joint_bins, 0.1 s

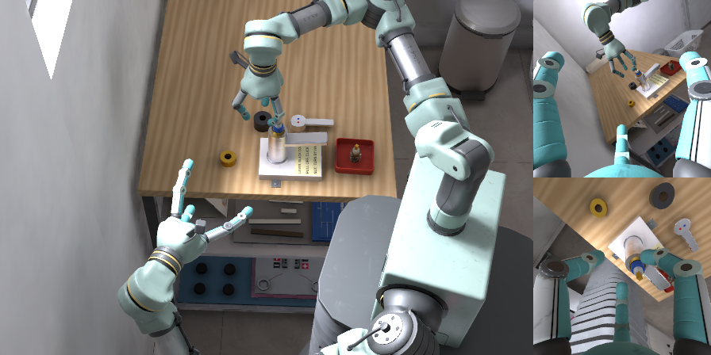R joints 115 55 -107 106 -110 108 -18, 467 -306 193, 1 1 -100, -84 -54 -2, 51, tips 0 -33 147, 30 17 147, -29 17 147. L joints 51 25 -17 104 -91 91 -152, 461 41 335, -11 -99 -7, -99 11 -2, 142, tips 0 82 147, 71 -41 147, -71 -41 147. Torso joints 308. Base. Camera 126 766 1535, 17 -55 -82, -95 -31 1

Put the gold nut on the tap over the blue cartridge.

119 121 127 118 127 120 118 92 128 128 128 128 128 128 128 128 128 128 128 128 128 128 128 128 255 128 128 128 128 128 128 128 128 128 128 128 128 128
